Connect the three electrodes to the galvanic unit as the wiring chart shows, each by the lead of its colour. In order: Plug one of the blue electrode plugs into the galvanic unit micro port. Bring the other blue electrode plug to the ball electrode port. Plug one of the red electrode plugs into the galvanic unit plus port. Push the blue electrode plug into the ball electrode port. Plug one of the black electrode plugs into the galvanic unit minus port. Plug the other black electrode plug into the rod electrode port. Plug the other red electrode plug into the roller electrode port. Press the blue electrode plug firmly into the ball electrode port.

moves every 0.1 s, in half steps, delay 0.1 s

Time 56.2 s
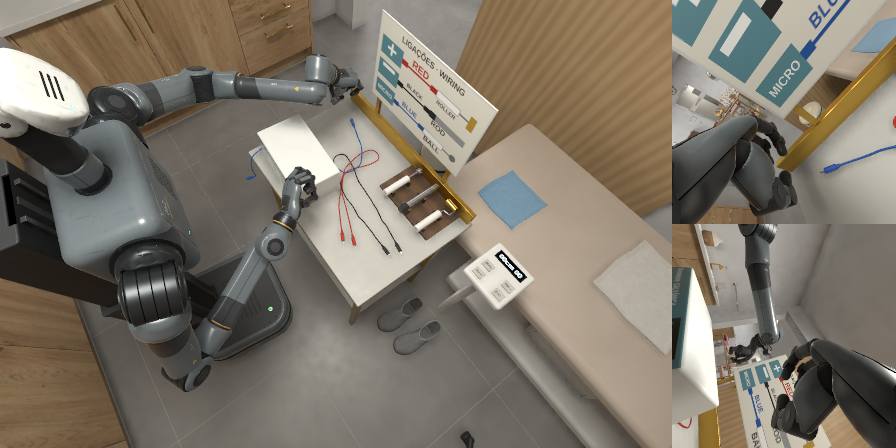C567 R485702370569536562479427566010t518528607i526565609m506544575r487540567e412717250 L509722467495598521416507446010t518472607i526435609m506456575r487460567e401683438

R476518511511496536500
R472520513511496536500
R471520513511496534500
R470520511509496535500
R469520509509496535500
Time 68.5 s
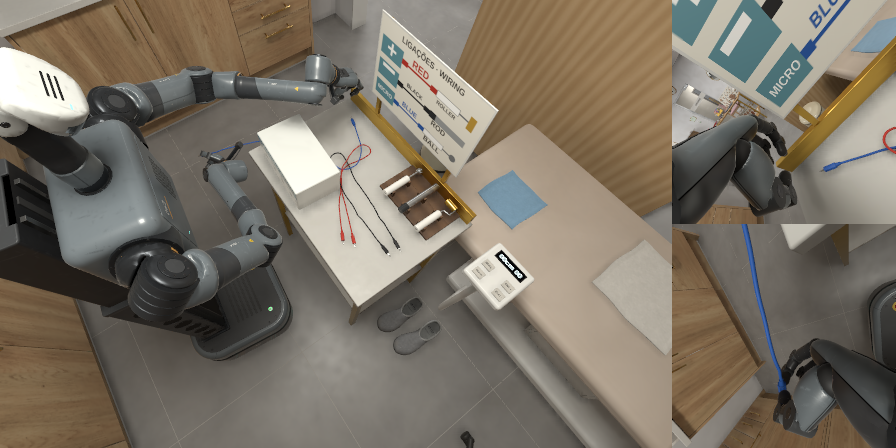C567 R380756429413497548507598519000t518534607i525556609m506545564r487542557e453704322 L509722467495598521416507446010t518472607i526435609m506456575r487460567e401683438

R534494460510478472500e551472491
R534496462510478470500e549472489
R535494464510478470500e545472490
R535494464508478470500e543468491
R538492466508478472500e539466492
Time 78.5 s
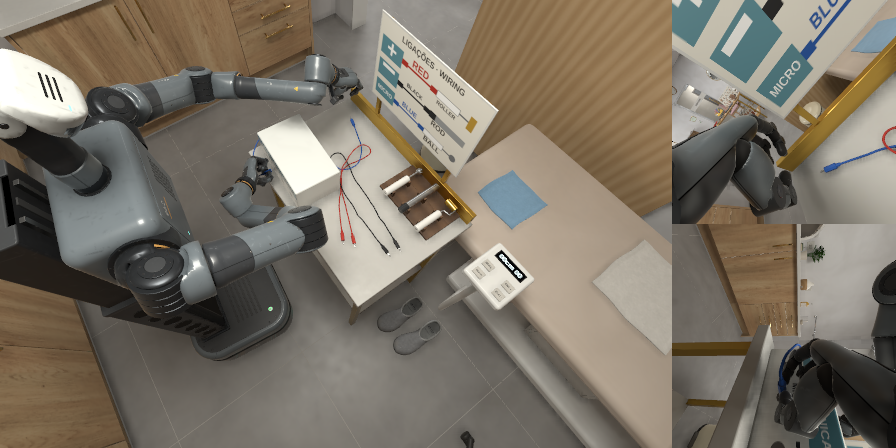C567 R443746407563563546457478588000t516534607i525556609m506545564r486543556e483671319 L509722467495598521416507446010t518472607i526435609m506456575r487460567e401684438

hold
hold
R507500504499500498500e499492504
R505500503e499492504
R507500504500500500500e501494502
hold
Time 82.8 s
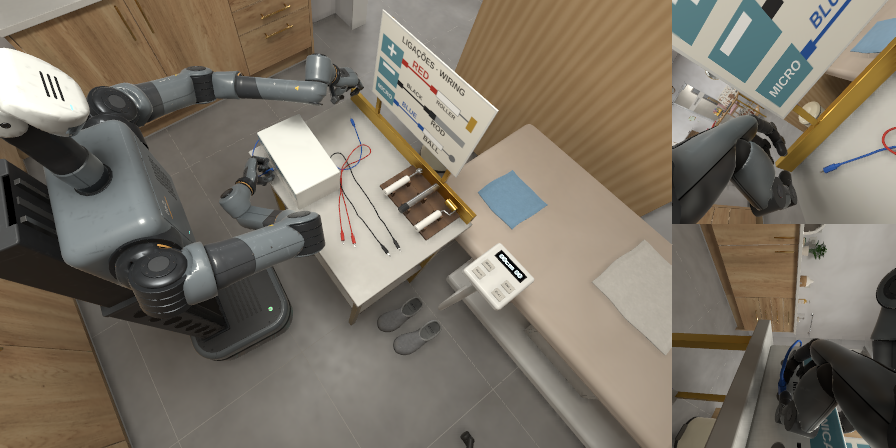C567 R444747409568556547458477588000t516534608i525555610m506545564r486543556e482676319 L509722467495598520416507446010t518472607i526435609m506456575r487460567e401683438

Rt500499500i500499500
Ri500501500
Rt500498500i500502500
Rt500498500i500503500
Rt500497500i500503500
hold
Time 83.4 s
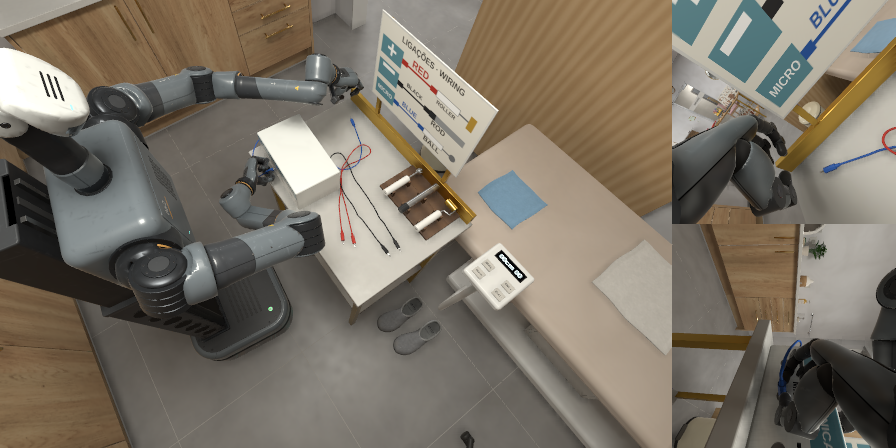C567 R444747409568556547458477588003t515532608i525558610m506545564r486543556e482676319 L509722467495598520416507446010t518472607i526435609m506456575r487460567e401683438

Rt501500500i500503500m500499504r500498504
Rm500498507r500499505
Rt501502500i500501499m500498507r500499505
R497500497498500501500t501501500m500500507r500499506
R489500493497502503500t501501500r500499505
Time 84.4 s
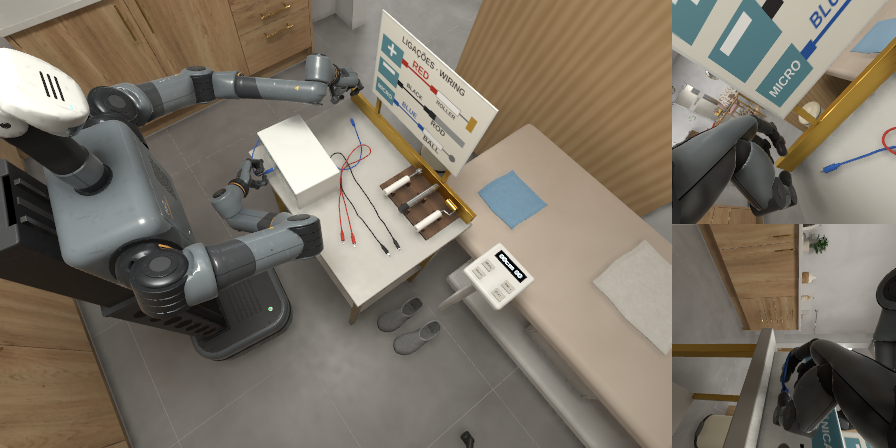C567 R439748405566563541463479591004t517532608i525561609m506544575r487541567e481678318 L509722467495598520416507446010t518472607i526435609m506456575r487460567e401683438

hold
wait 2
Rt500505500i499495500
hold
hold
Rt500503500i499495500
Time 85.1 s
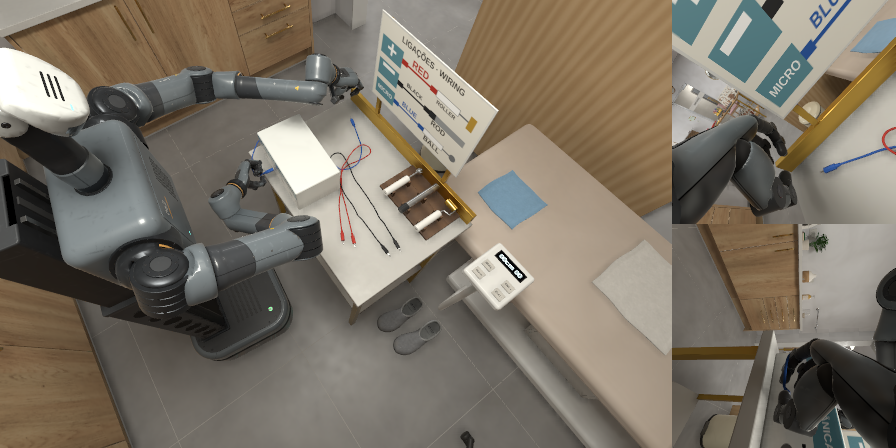C567 R438748404565564540464479591000t517535608i525557609m506544575r487541567e481679318 L509722467495598520416507446010t518472607i526435609m506456575r487460567e401683438

Rt500503500i499495500
Rt500503500i499495500
Rt500504500i499494499
Rt500505499i500499499
Rt501503498i500497498
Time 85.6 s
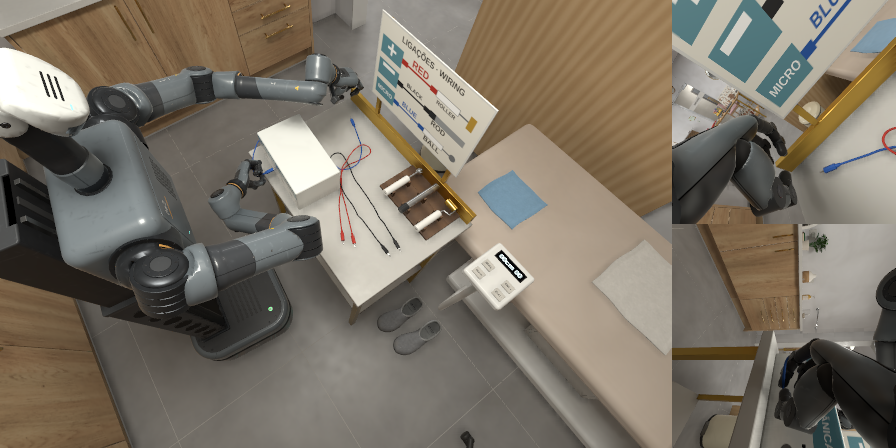C567 R437748404565564540464479591000t517537609i524553610m506544575r487541567e481679318 L509722467495598520416507446010t518472607i526435609m506456575r487460567e401683438

Rt501506496i500493496m500500498r500500498
Rt501508495i499490494m500500497r500500497
Rt501509495i499490494
R500500500m500500497r500500497
R500502500m500500497r500500497
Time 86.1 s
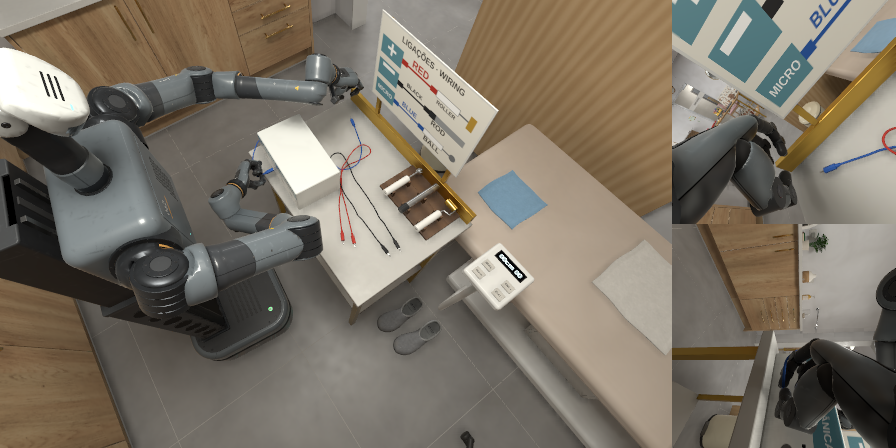C567 R438748404565564540464479591000t517538608i524552610m506544572r487541564e481679318 L509722467495598520416507446010t518472607i526435609m506456575r487460567e401683438

R508502506m500500497e501492504
R521500513m500500497r500500497e505486503
R522500512m500500497
Rt501508497i499492496m500500497r500500497
R519502507t501505499i500495498m500500497r500501498
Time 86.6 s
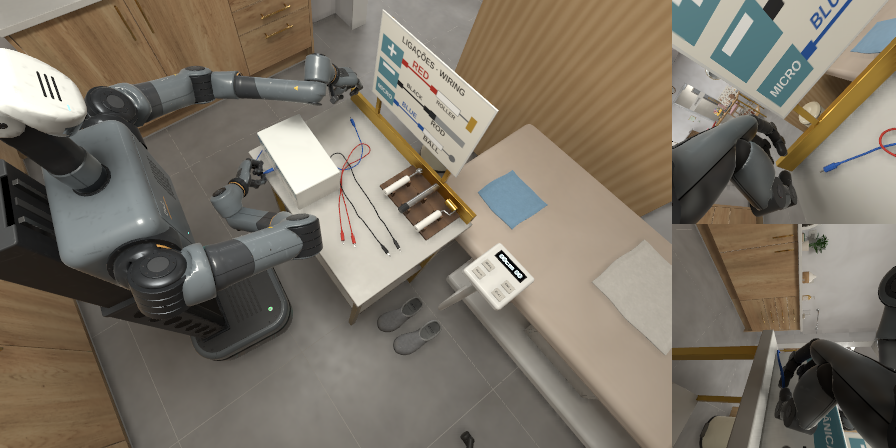C567 R438748405564565541464479591000t517538607i524552609m506544568r487541560e481678318 L509722466495598520416507446010t518472607i526435609m506456575r487460567e401683438

Rm500500499r500501500 L502504501500500500500
Rm500500501 L502502501
Rm500500502r500500502
R512500505m500500502
R506500500r500500502
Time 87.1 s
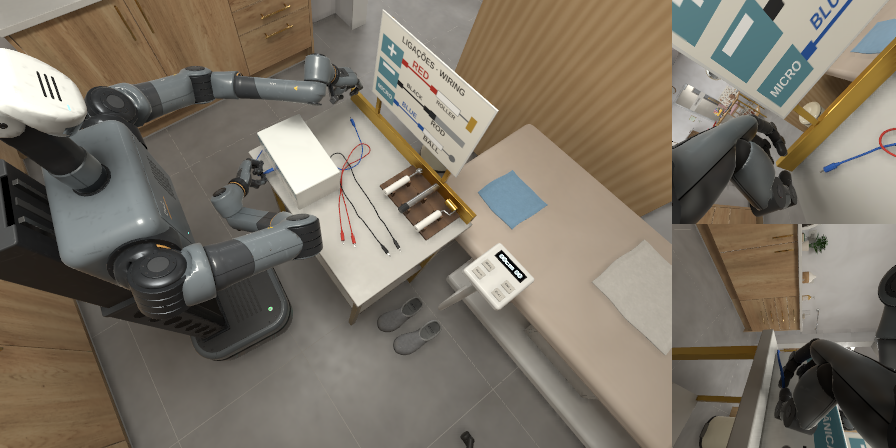C567 R439748405565564541464479591000t517537607i524552609m506544567r487541560e481678318 L509722466495598520416507446010t518472607i526435609m506456575r487460567e401683438

R504502499m500500501
Rt501506498
R512502505t501507498i500494497r500500499
R522500512t501507497i500493496m500500499
R525500513m500500498r500500498
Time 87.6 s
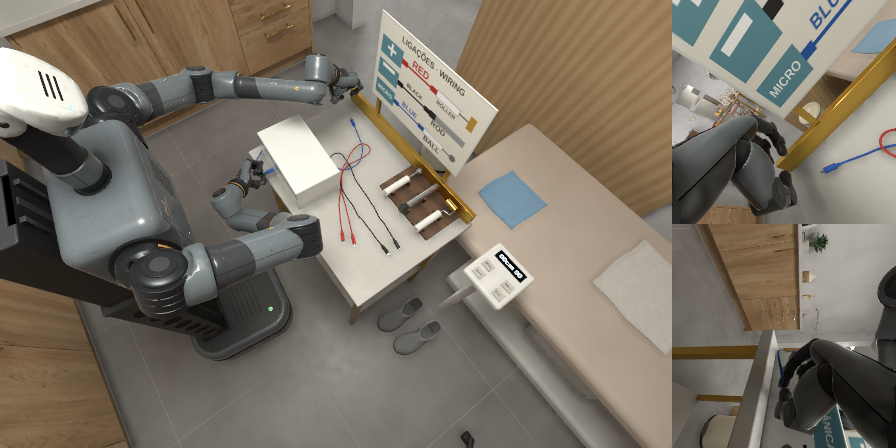C567 R439748405565564541464479591000t517538607i524552609m506544568r487542561e481678318 L509722466495598520416507446010t518472607i526435609m506456575r487460567e401683438

Rt500505499i499495498m500500499r500500499
Rt501506499
Rt501507498i500494498
hold
R516502505t501508498i500493497m500500499r500500499
R509502501t501509497m500501498
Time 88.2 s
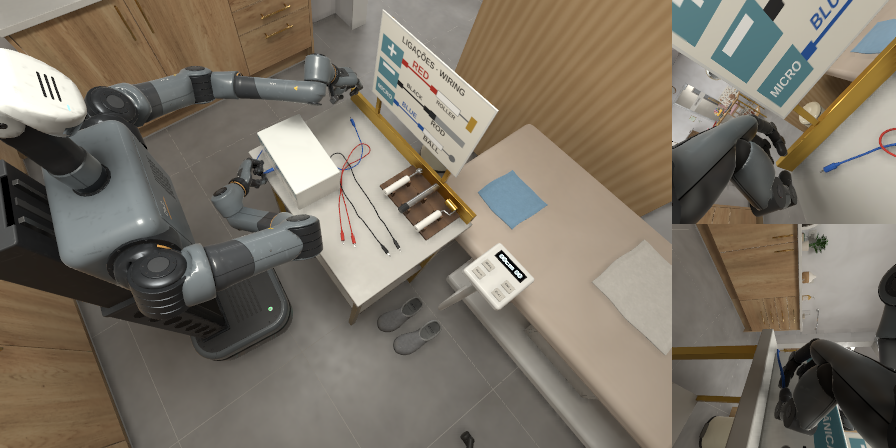C567 R439748406564565541463479591000t517537607i524552608m506544567r487542559e481678318 L509722466495598520416507446010t518472607i526435609m506456575r487460567e401683438

R506502500i499492496r500501498
Rt501506498i500495498r500501499
R514500506m500500501r500500501
R524500511m500499502r500499502e505488503
R529500512m500499503r500499503
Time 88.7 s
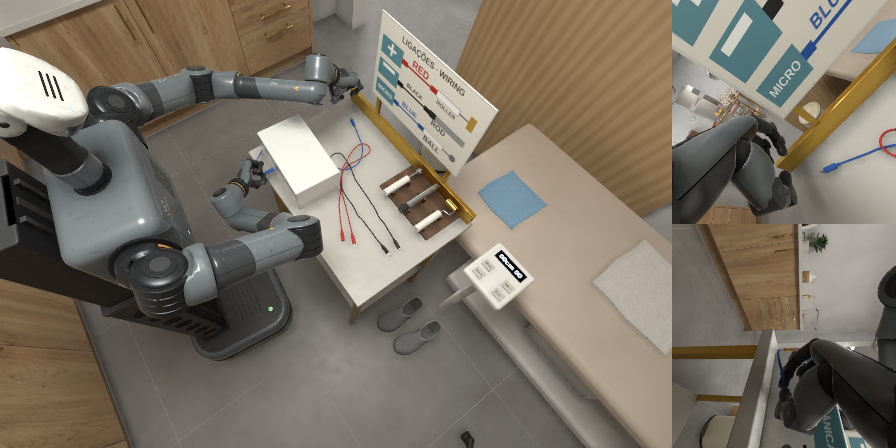C567 R439748405565564541464479591000t517537607i524552609m506545565r487542558e481679318 L509722467495598520416507446010t518472607i526435609m506456575r487460567e401683438

R524502511
hold
R519502509
Rt501507498i500495498m500500499r500500499
R512500505t501506499i500497499m500501500r500500499 L505510503500502500500
R499498498500500500500t500499500i500504500m500500503r500499502 L508520506500504500500
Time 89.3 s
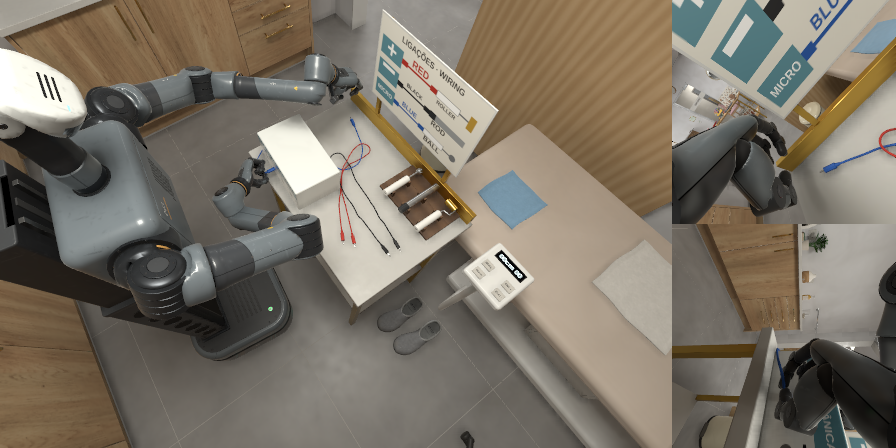C567 R440748406565564541464479591000t517537607i524551608m506544568r487541560e481677318 L509722466495598521416507446010t518472607i526435609m506456575r487460567e401683438

R493496498t500492501i501511501m500500506r500499505 L511526507501506502500
R493494498t500490502i501513501m500500506r500500506 L511528507501508502500
R493492496t500490501i501511501m500500504r500500504 L508528506502508499500
R493492496t500496500i501505500 L506528506502508499500
R493480496 L508528506502508499500
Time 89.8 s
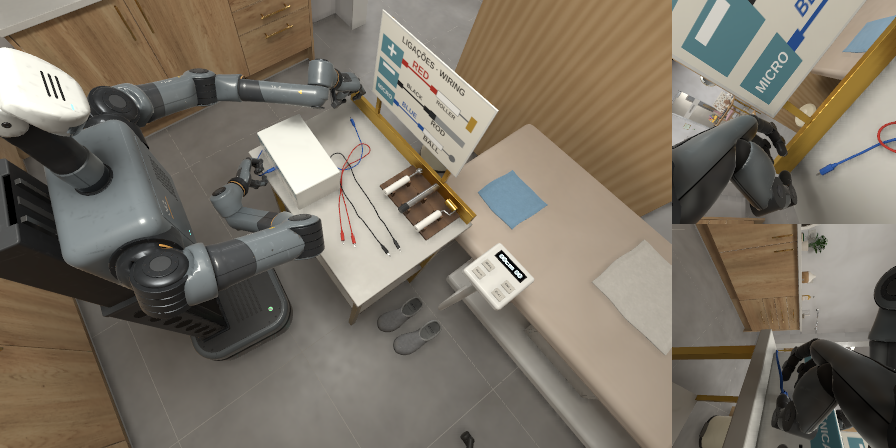C567 R438747405565565541464479591010t517528608i526564609m506544574r487541566e481678318 L512729468496598522413507452010t518472607i526435609m506456575r487460567e402684437

R492462494e509478503 L510528505502508499500
R499444484498506501500e516470497 L510528505500508500500
R512430471498514501500e521472485 L508528506500508500500
R529432458499524502500e523478472 L508528506502508499500
R546444446497532505500e524486461 L508530506502508499500
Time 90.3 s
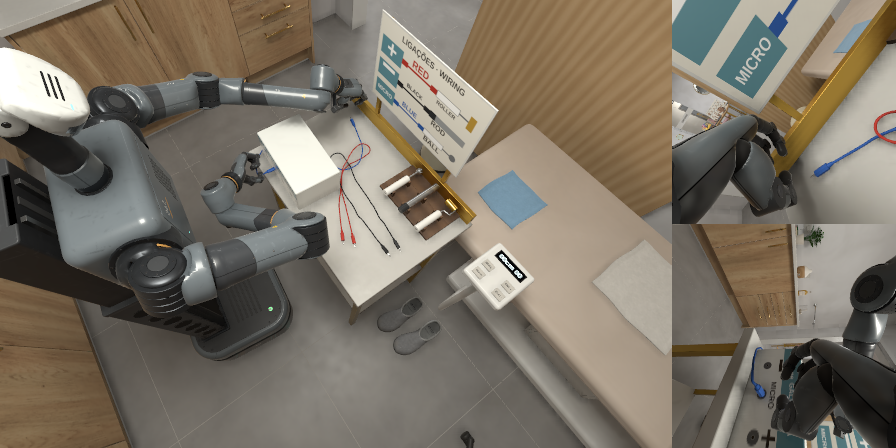C567 R439733400566565536470479593010t517528608i526565609m506544575r487540566e484672316 L514737470497597523409507458010t518472607i526435609m506456575r487460567e404686435

R560456442497536505500e523492453 L510528505502508499500
R567468438497536503500e522494449 L510528505500508500500
R571476437499536502500e519494446 L508526506500508500500
R571482439499538504500e517496445 L508524506502508499500
R574490440499538504500e515496441 L506516505
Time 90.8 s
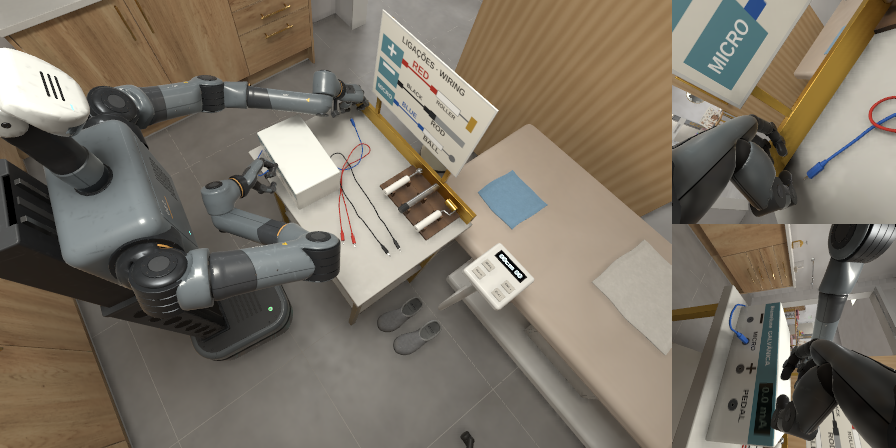C567 R456723384571569513502479598010t517528608i526565609m506544575r487540566e491669303 L516745472499597524406507465010t518472607i526435609m506456575r487460567e407686433

R576498439499536504500e513494440 L501506502
R579500438499536504500
R578504441499536504500
R578506441499538504500e503494441
R578508441501536504500e501490441
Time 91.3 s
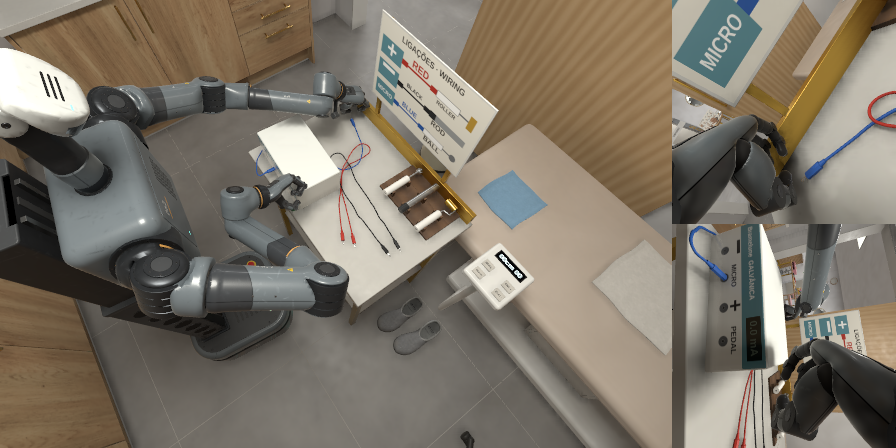C567 R477723367567573489535481592010t517528608i526565609m506544575r487540566e494668286 L517746472499597524406508467010t518472607i526435609m506456575r487460567e408687432

R577510439501536504500e499488442
R576510435501536504500e497486442
R574508434501536504500e495484443
R571508432501536504500e493486442
R568506429503536503500e490484447
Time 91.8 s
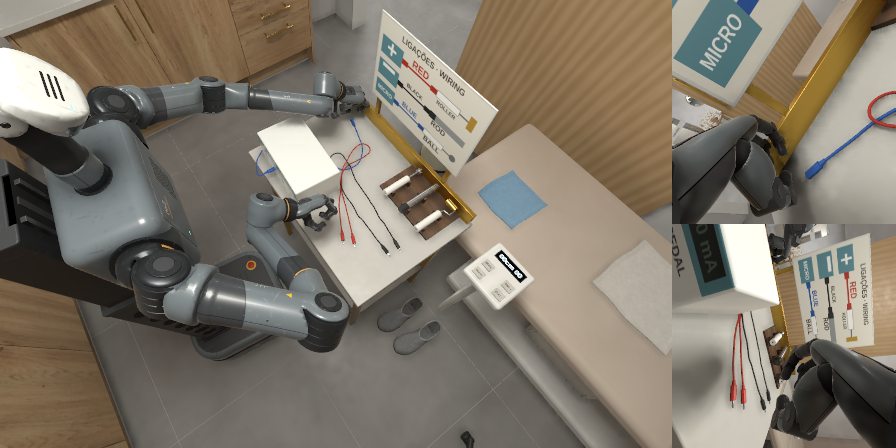C567 R498725349556577470565482574010t517528608i526565609m506544575r487540566e494664270 L517746472499597524406508467010t518472607i526435609m506456575r487460567e408687432

R566504428503534503500
R565502424503534503500
R563500420503536503500
R558496422503534503500e483472453
R554492425503534503500e484472463
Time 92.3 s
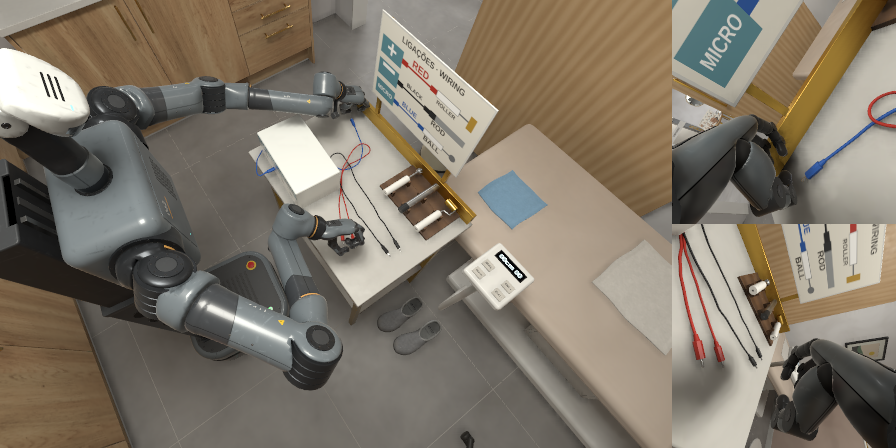C567 R515726328541580456586483548010t517528608i526565609m506544575r487540566e490659254 L517746472499597524406508467010t518472607i526435609m506456575r487460567e408687432

R543492443502526501500e487478471
R529494460502518501500
R516496478500510500500
R506498492500504500500
hold
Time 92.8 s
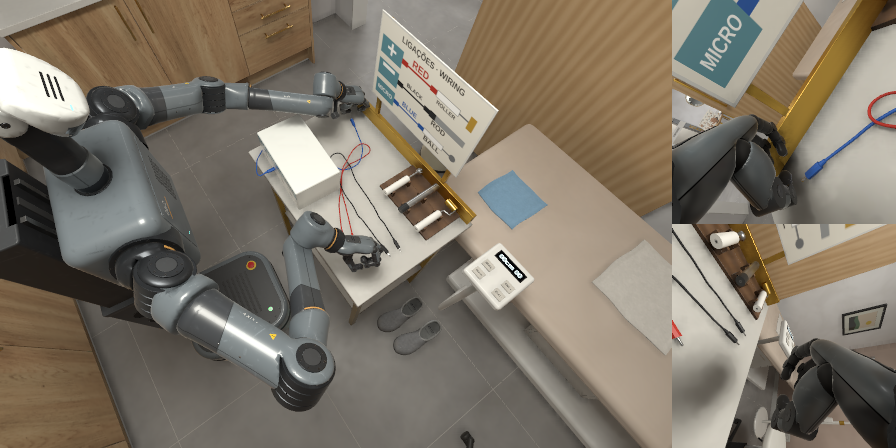C567 R523725316531582451593483532010t517528608i526565609m506544575r487540566e486654247 L517746472499597524406508467010t518472607i526435609m506456575r487460567e408687432

hold
L500514494500502500500
L501530489500504500500
L502542487
L502542487500502500500
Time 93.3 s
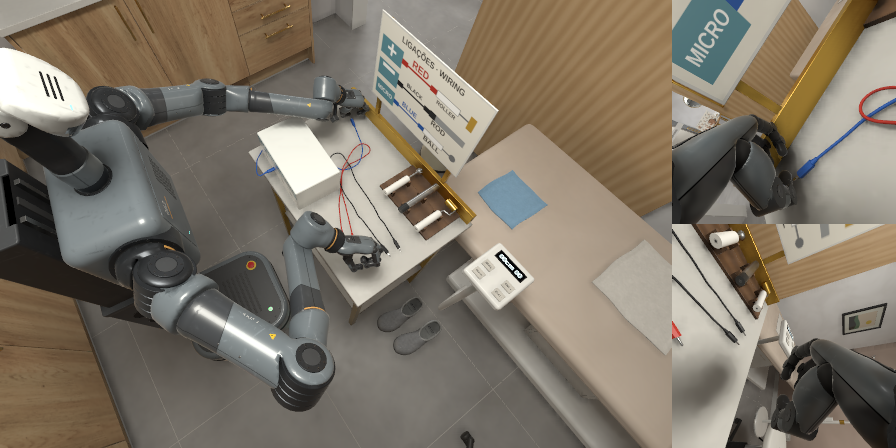C567 R523725316531582452593483531010t517528608i526565609m506544575r487540566e486654247 L517750471500597524405508468010t518472607i526435609m506456575r487460567e408688431

L501538489
L499530496
L499522498
L500516500
hold
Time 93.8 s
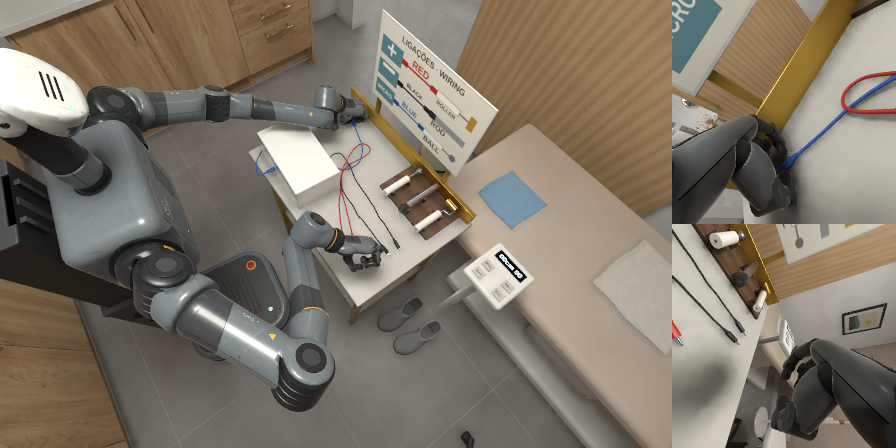C567 R523725316531582452593483532010t517528608i526565609m506544575r487540566e486654247 L517758469500597524405508469010t517472607i526435609m506456575r487460567e411690427

Lt500500501
hold
hold
Lt500498501i500502500
Lt500496501i499504500
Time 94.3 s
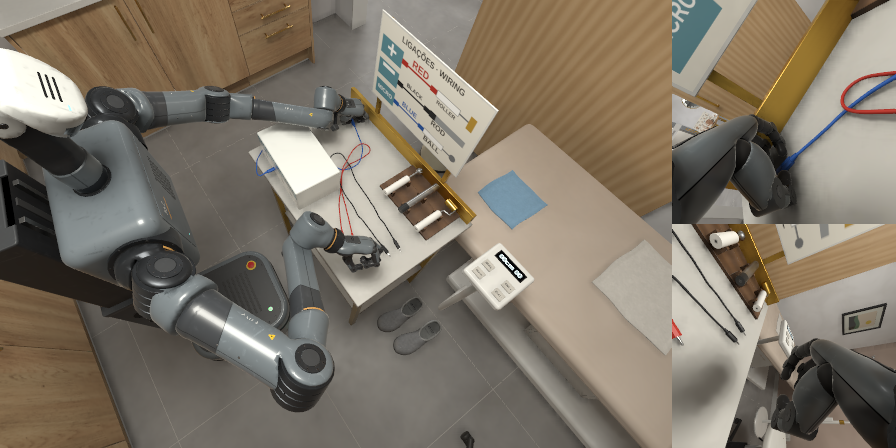C567 R523725316531582452593483532010t517528608i526565609m506544575r487540566e486654247 L517758469500597524405508469010t517472607i526436608m506456575r487460567e411690427

hold
Li500504501
Lt501498501i500504501
Li500504501
L499512502500500500500t501498501i500504501
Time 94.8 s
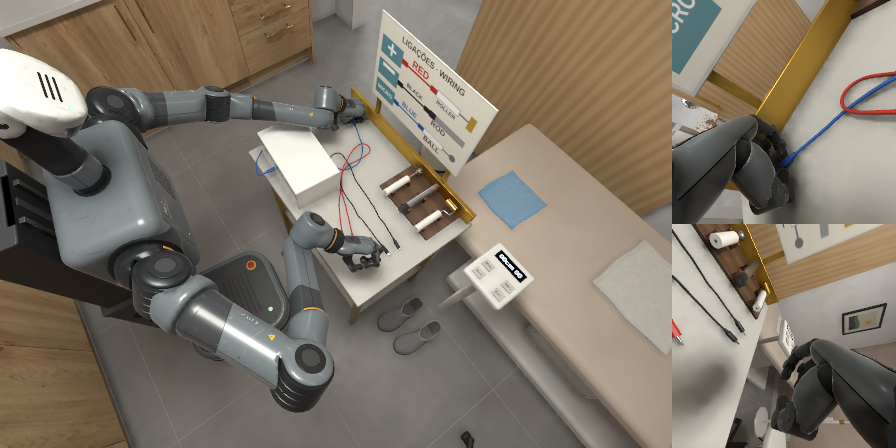C567 R523725316531582452593483531010t517528608i526565609m506544575r487540566e486654247 L517758469500597524405508469003t516468607i525441608m506456575r487460567e411690427

Lt501500501i500504501
Lt502497499i500504498m500500499r500500499
L496514501t502491496i499508495m500500497r500500497
Lt503486493i499511492
Lm500500497r500500497
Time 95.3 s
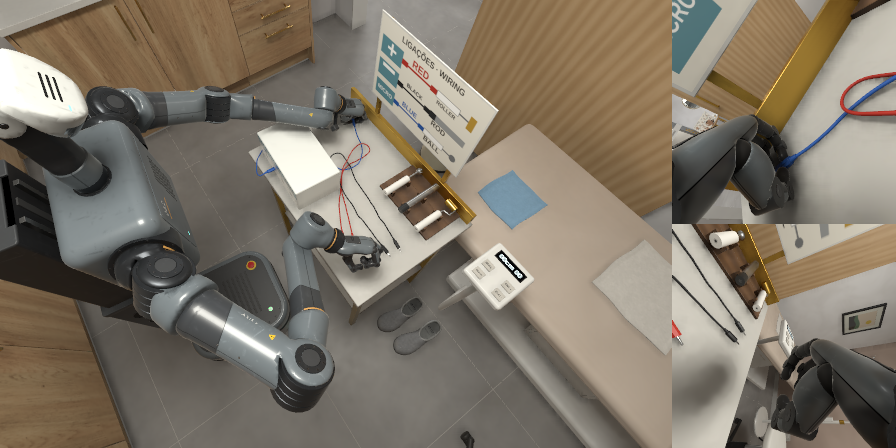C567 R523725316531582452593483531010t517528608i526565609m506544575r487540566e486654247 L517758469500597524405508469000t516467606i525445607m506456573r487460565e411690427

Lt503486495i499512494m500500497r500500497
Lm500500497r500500497
Lm500500497r500500497
Lm500500497r500500497
hold
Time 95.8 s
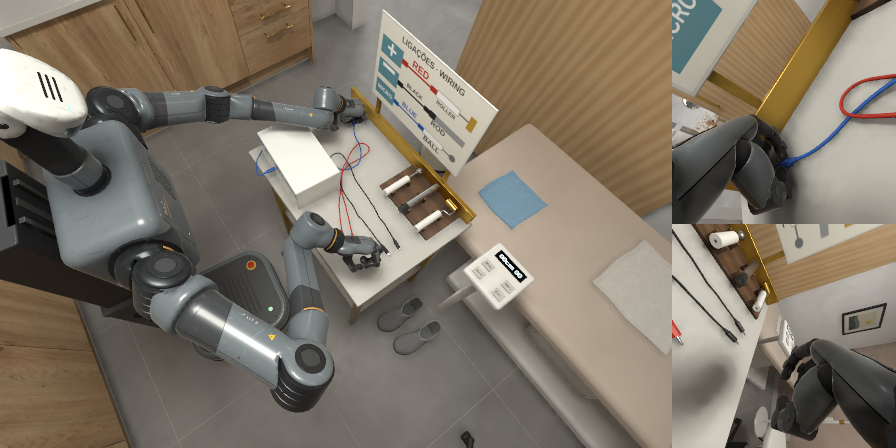C567 R523725316531582452593483531010t517528608i526565609m506544575r487540566e486654247 L518758469501597524405509469000t515465606i525445608m506456569r487460560e411691427

L498510501i499512493m500500497r500499497
L498498501
L501486496499502502500m500500497
L507474481498510501500t505490496i499511493r500499499
L515468466500518500500t504495498i499507495m500499498
L520470450500526500500t504497499i500505497r500499499
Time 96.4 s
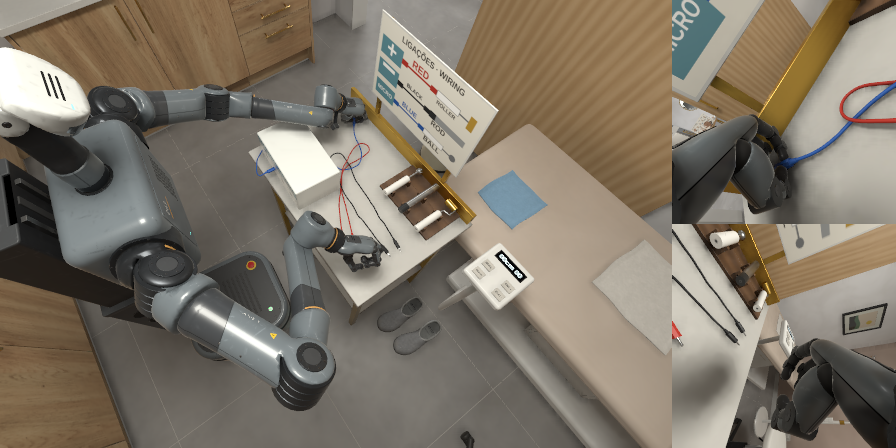C567 R524725316531582452593484532010t517528608i526565609m506544575r487540566e486654247 L518755467501597523404508472000t515464606i525445609m506456564r487458557e410690428

L526474440498530501500
L526480440499530502500
L526484440498530501500t502495498e512482505
L524486442498532501500
L522488443498534501500t502494497i499506496
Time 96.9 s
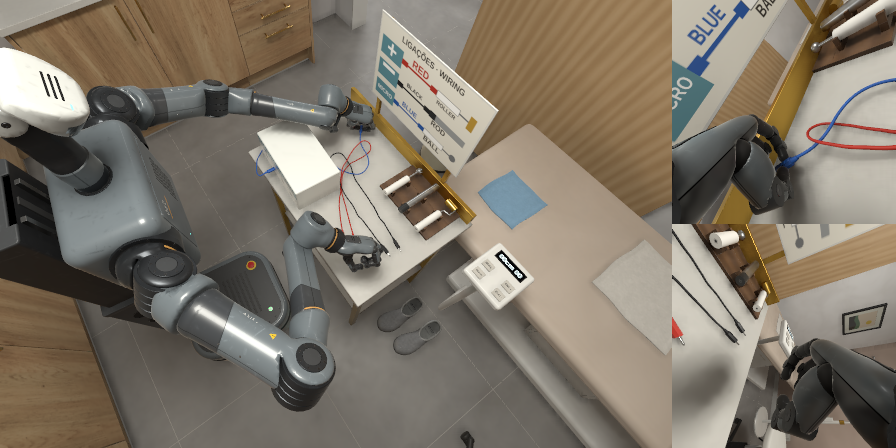C567 R523725316531582452593483531010t517528608i526565609m506544575r487540566e486654247 L525749452506597522400507498000t517466607i525445609m506455563r486458556e411687430

L524490440498536501500t502492496i499507495
L523488439498536501500t502495498i500505497
L519486438500534500500t502493497i499506496
L516484437500534500500t502493498i499507497
L510486438498528501500
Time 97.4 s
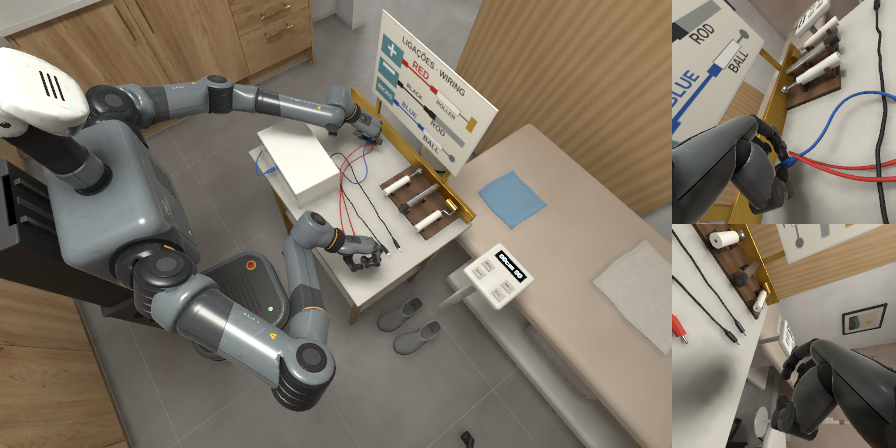C567 R523725316531582452593483531010t517528608i526565609m506544575r487540566e486654247 L531746436513597519405507530000t516466607i525445608m506455563r486458556e416683428

L507484441498520501500i499507496
L504482444500514500500
L501480443500510500500
L497482442498510501500
L496482445498510501500
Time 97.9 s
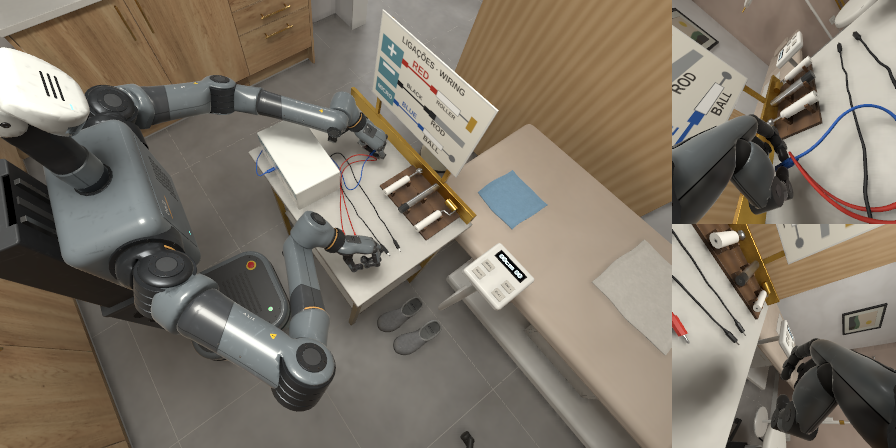C567 R523725316531582452593483531010t517528608i526565609m506544575r487540566e486654247 L533741419516597516412507547000t516466607i525445609m506455563r486458556e418682427

L494480445500510500500
L493478444500512500500
L495480443500510500500e502494501
L496480445500510500500
L495482456498510501500
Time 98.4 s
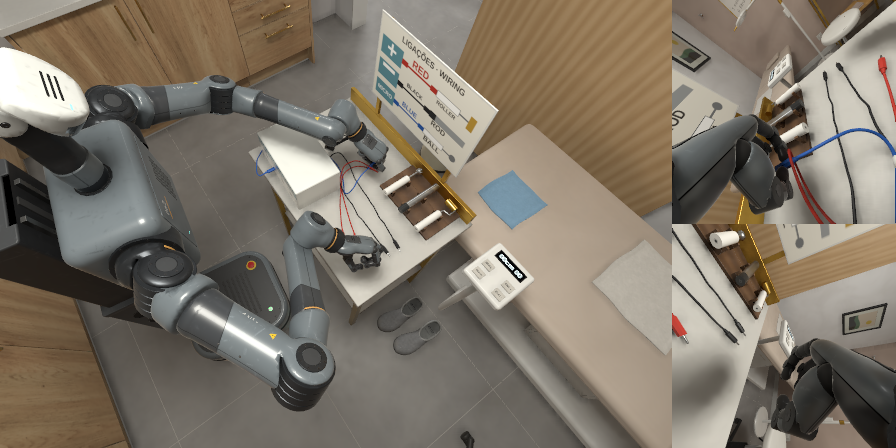C567 R523725316531582452593483531010t517528608i526565609m506544575r487540566e486654247 L532736404517598514417507555000t516466607i525445609m506455563r486458556e418682427

L496486466498506501500
L499492482
L500498494500502500500
hold
hold
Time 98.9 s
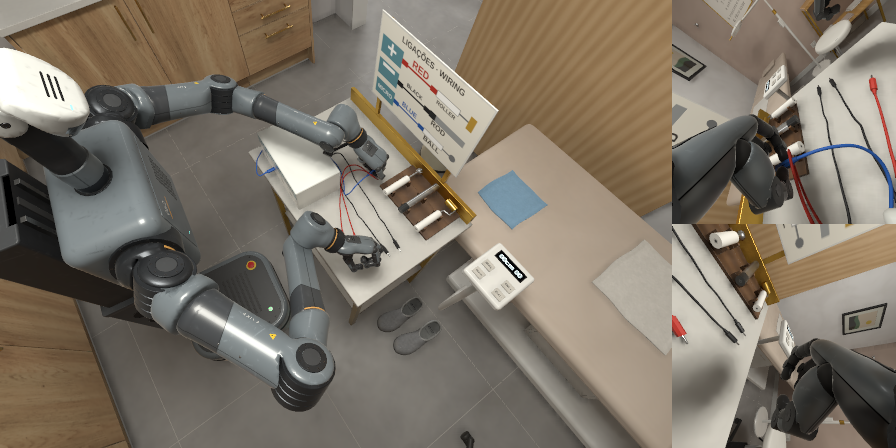C567 R523725316531582452593483531010t517528608i526565609m506544575r487540566e486654247 L532733396518598513420507559000t516466607i525445609m506455563r486458556e419681427

L501508491t502492497i499508496
L504516480500502500500
L506526471500504500500t503491496
L507532469500506500500i499508495
L507536467500506500500
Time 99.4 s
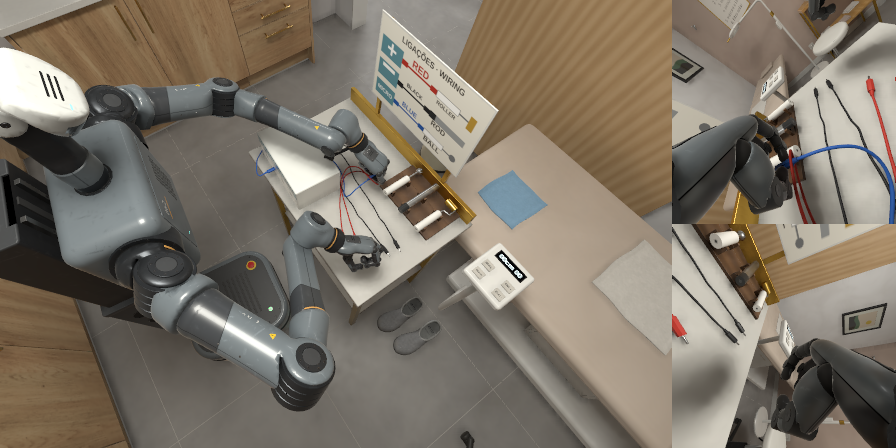C567 R523725316531582452593483531010t517528608i526565609m506544575r487540566e486654247 L533736393518598512421507561000t515466607i525445609m506455563r486458556e420682425

L507532469500506500500
L508528470
L507526475500504500500
L507522481
L506516486
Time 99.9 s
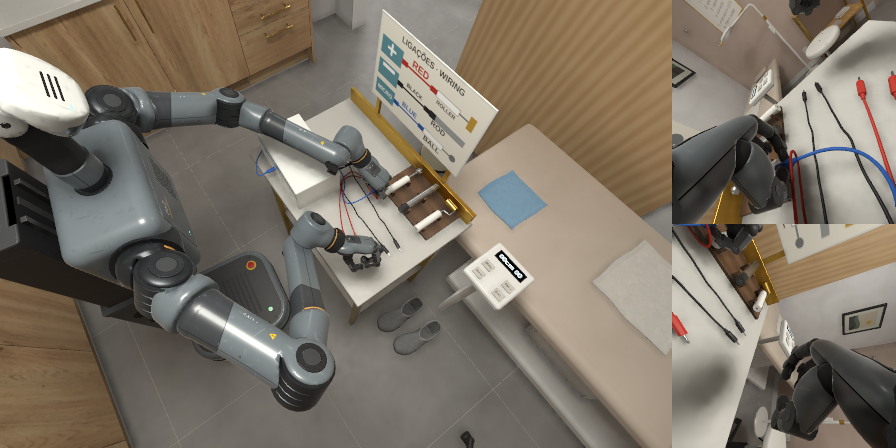C567 R523725316531582452593483531010t517528608i526565609m506544575r487540566e486654247 L535745385518598511424506565000t515465607i525445609m506455563r486458556e424685418

L505514488
L505514490
L508514493
L509512495
L504508499
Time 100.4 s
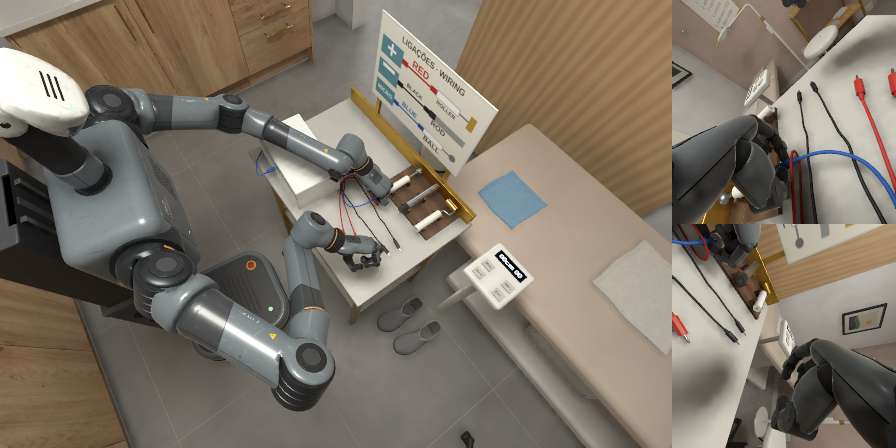C567 R523725316531582452593483532010t517528608i526565609m506544575r487540566e486654247 L537750381518598511424507565000t515465607i525445609m506455563r486458556e426686413

hold
hold
L500500500
hold
hold
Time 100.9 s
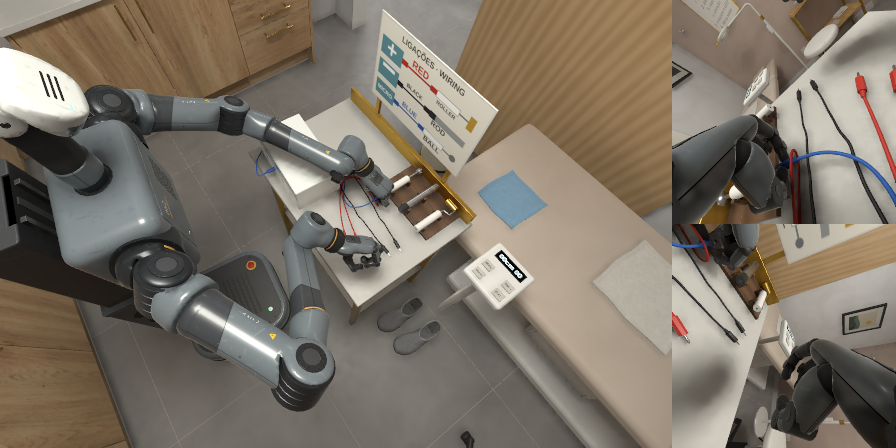C567 R523725316531582452593483532010t517528608i526565609m506544575r487540566e486654247 L537751381518598511424507565000t515465607i525445609m506455563r486458556e427686412

hold
L501500502
L501500504
L501500504
L503500503
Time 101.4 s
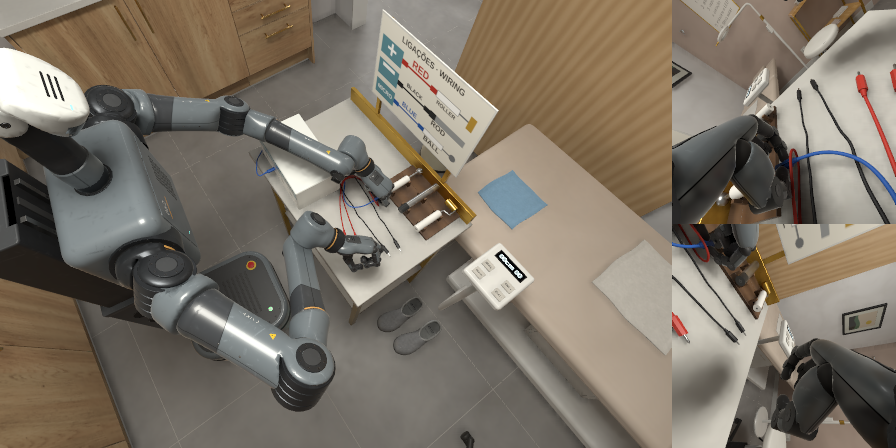C567 R523725316531582452593483531010t517528608i526565609m506544575r487540566e486654247 L537751382518598511424507565000t515465607i525445609m506455563r486458556e427686412

L506500505
L508498506
L508498506
L509498508t503490496i499510494
L511498509t503487495i499512493
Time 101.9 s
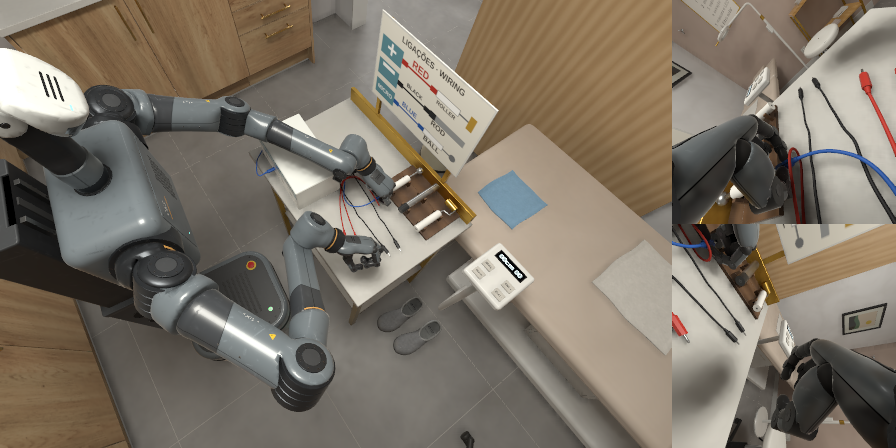C567 R523725316531582452593483531010t517528608i526565609m506544575r487540566e486654247 L538751382518598511424506565000t516466607i525445609m506455563r486458556e428685411

L514500510t503485493i499514491
L502502501500500500500t503484492i499515490
L499500502t503482491i499516488
hold
hold
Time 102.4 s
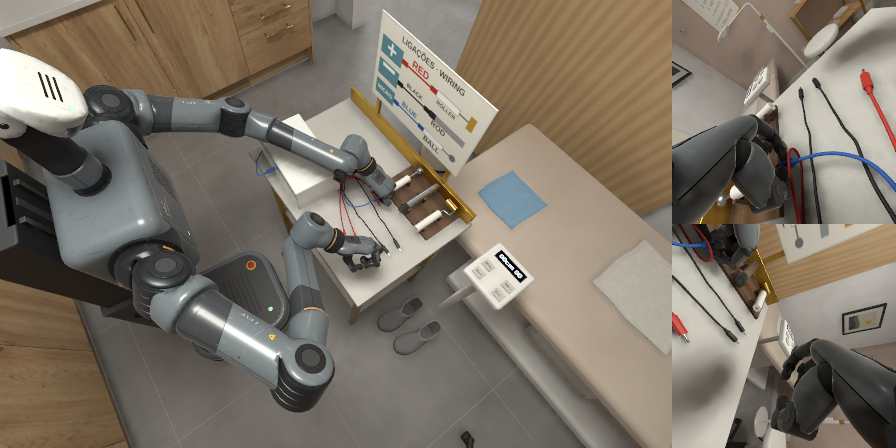C567 R523725316531582452593483531010t517528608i526565609m506544575r487540566e486654247 L539751382518598511424506565000t516465607i525446609m506455563r486458556e428685410

hold
hold
L501498504
L499498502499500498500t505482491i499517488
L494498502
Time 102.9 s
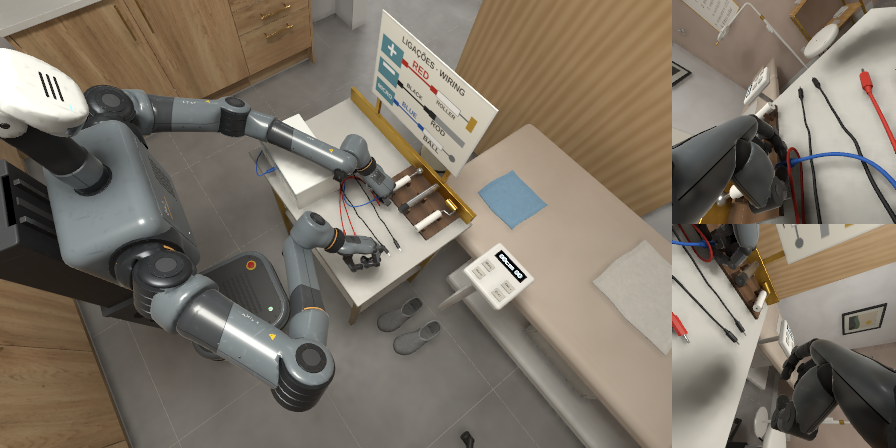C567 R523725316531582452593483532010t517528608i526565609m506544575r487540566e486654247 L539751382518598511424506565000t515465607i525445609m506455563r486458556e428685411

L494498502
L495498504t505486493i499514490r500499500
Lt504491496i499511493m500500499r500499499
Lt504492497i499509494r500499500
hold
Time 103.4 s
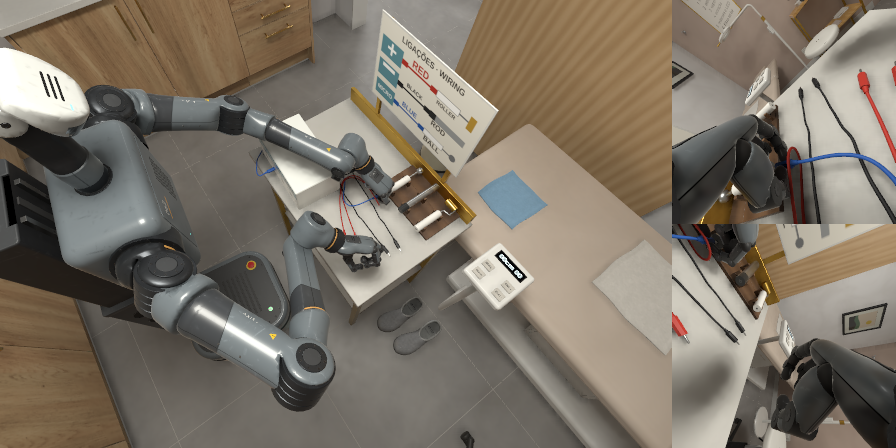C567 R523725316531582452593483532010t517528608i526565609m506544575r487540566e486654247 L538750383519598511424507565000t514464607i525445610m506455563r486457556e427686413

hold
hold
hold
hold
L502500499501500502500
hold
